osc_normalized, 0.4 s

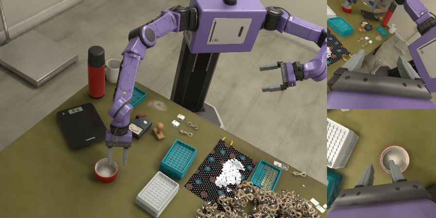R 652 -598 71, 43 -8 -90, -18 -98 0, 46. L 458 39 281, -32 -82 -47, -94 21 28, 94. Camera 1382 -736 1168, -65 25 -72, 22 97 14

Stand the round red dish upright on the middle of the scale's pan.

[0.078, -0.016, -0.175, 0.000, 0.000, 0.000, 0.14, 0.000, 0.000, 0.000, 0.000, 0.000, 0.000, -1.00]
